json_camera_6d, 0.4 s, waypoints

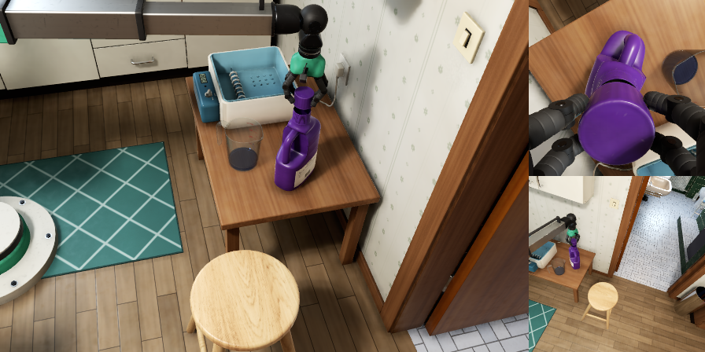R 113 -225 1479, -4 67 74, -98 -17 11, 44, tips 18 -30 146, 18 30 146, -18 28 146, -18 -29 146. Camera 1274, 4 -67 -74
{"arm": {"position": [0.113, -0.225, 1.479], "rotation": [-0.197, 0.723, -0.662, -0.980, -0.170, 0.105], "gripper": 0.044, "thumb": [0.018, -0.030, 0.146], "index": [0.018, 0.030, 0.146], "middle": [-0.018, 0.028, 0.146], "ring": [-0.018, -0.029, 0.146]}}

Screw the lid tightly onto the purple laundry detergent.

{"arm": {"position": [0.112, -0.217, 1.488], "rotation": [-0.205, 0.722, -0.661, -0.978, -0.176, 0.111], "gripper": 0.028, "thumb": [0.018, -0.026, 0.145], "index": [0.019, 0.022, 0.145], "middle": [-0.017, 0.023, 0.145], "ring": [-0.017, -0.023, 0.144]}}
